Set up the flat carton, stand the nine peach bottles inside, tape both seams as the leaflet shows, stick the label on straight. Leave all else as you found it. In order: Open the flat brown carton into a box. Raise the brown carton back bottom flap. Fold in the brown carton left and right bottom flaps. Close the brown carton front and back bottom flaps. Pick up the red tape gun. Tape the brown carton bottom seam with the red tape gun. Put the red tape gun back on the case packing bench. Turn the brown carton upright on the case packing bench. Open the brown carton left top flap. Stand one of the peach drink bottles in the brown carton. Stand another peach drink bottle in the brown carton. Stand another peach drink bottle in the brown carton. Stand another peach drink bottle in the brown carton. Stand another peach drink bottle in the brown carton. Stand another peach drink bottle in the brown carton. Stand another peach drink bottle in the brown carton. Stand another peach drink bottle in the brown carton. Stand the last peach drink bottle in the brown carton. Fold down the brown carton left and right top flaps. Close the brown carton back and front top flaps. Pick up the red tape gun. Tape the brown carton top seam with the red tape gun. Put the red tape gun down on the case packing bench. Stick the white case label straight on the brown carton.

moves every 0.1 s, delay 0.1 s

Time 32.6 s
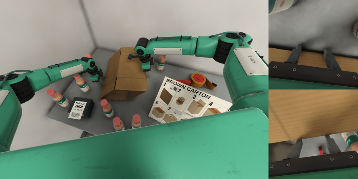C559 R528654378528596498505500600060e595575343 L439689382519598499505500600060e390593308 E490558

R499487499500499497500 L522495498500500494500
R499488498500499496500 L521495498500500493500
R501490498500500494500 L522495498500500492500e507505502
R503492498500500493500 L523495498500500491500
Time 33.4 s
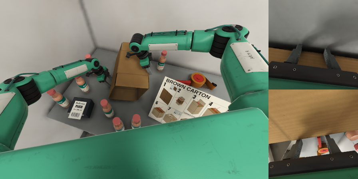C559 R530645378545589497506500600060e589570345 L456687381538593498506500600060e393598308 E490558

R503496498500499492500e484491505 L524496498500500490500
R503497498499500492500e485492504 L524496498500500491500
R503498498499500492500e483495504 L522496499500500491500
R503499498499500492500e482494504 L521497499500500491500
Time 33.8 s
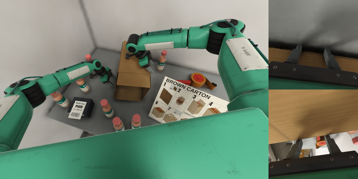C559 R532642378557582497506500600060e584566347 L465687381549587497505500600060e396602307 E490558

R503500498499500492500 L520497498500500492500
R503501498500499492500e483496503 L521496498500500492500
R503502498500499493500e482494503 L520497499500500492500
R503503498499500493500e483495502 L519497499500500492500
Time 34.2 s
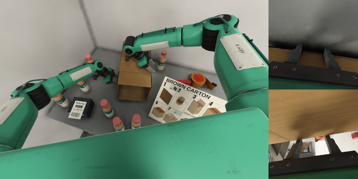C559 R534641378566575496506500600060e577563349 L471687380557582497505500600060e399606306 E490558

R502507498 L513497499
R501510499e490500501
R501509499
R501506499500500500500
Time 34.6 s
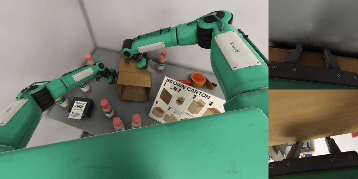C559 R535643378572569496506500600060e572561350 L477687380564577497505500600060e401608306 E490558

hold
hold
L492484500500501499500
L481470502500501500500
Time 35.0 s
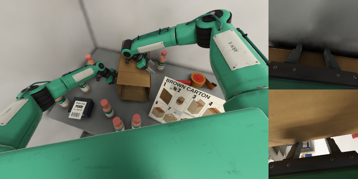C559 R535643378572569496506500600060e572561350 L477687380564577497505500600060e401608306 E490558

L474459507501500505500e477472505
L473453511500500509500e480463509
L473449513500500511500e485461511
R500503499 L473449513500501511500e489462510
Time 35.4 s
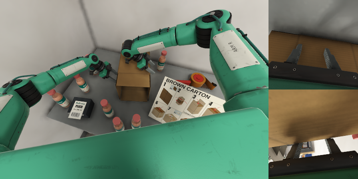C559 R535643378572569496506500600060e572561350 L467671383558581497505500600060e392597307 E490558

R491504499500500499500 L473449514501501511500e492462510
R481505499500500498500 L473449513500500512500e495462509
R476507500500499498500 L473450513500500512500e498464508
R476508500500499498500 L474449513501500511500e499465507
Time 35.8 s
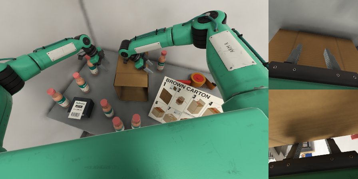C559 R530643378573568496506500600060e566562350 L454648389543590498505500600060e386580311 E490558

R477510499500500498500 L476448508500500511500e500464507
R478512499500500498500 L480446501500500512500
R479514499500499498500 L487447488501500512500
R479515499500499497500 L495450475501501512500
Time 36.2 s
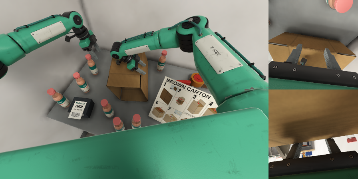C559 R519646378575566495506500600060e555566349 L444625393527596499505500600060e384563312 E490558

R480517499 L503457463500501512500
R479517500500500498500 L509463456500500511500e491470492
R480519500500500498500 L512466453500500511500e493471492
R483519499500499498500 L513470455500500511500e497475494
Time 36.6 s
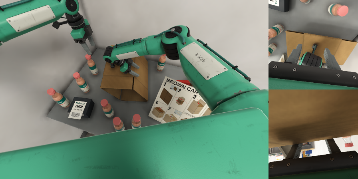C559 R510651379577564496506500600060e541573346 L443608381512599500506499600060e378549307 E490558

R491513499 L509483472e500487498
L505494490499500502500
R501503500500500500500
hold
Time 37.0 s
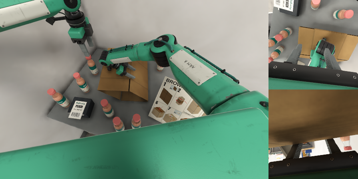C559 R504657380579562496505500600060e533578343 L446598367500600501505499600060e376542306 E490558

hold
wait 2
L502500500
L502500501
L502500501
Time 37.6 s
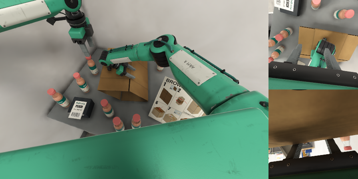C559 R504657379579561496506500600060e533579343 L447598367500600500505500600060e377542306 E490558

hold
hold
hold
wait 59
R518485499500500502500 L501499500500500500540
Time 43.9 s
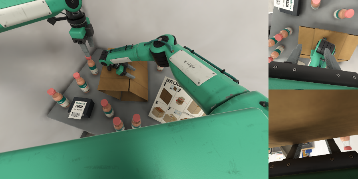C559 R504657379579561496506500600060e533579343 L447598367500600500505500600060e377542306 E490558

R535468498501500504500e548468519 L501499500500500500540
R544466498501500504500e552459516 L503499499500500500540
R545475496500500503500e542464510 L503498497500500501521
R543482496500501503500e542472505
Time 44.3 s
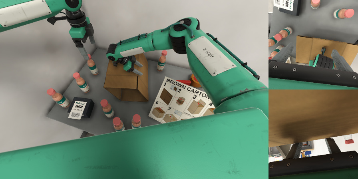C559 R515647378576565497505499600060e549566348 L447598367500600500505500600104e377542305 E490558

R540488497500501504500e543482502
R538493498500500504500e540488500 L500500500
R536495497500500504500
R534489497500500504500
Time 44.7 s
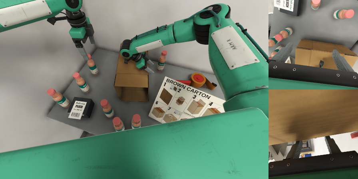C559 R535642377572570497505499600060e568557350 L447598367500600500505500600107e377542306 E490558

R531485497500500504500
R519489498500500503500
hold
hold
